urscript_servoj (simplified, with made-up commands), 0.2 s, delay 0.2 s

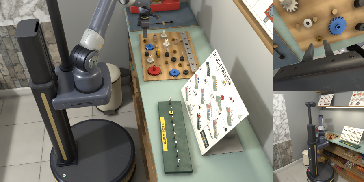R joints -48 52 69 0 60 54, 420 406 64, 0 -1 -100, -9 -100 1, 32. Torso joints 503. Base. Camera 192 -1176 1162, 7 70 -71, 99 -12 -2
servoj([-0.8462, 0.9085, 1.1980, -0.0040, 1.0388, 0.9383])
rq_move(180)
set_torso([0.503])
set_base([0.000, 0.000, 0.0000])

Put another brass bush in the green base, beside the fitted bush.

servoj([-0.8458, 0.9177, 1.2083, -0.0011, 1.0148, 0.9360])
set_base([0.000, 0.000, 0.0002])
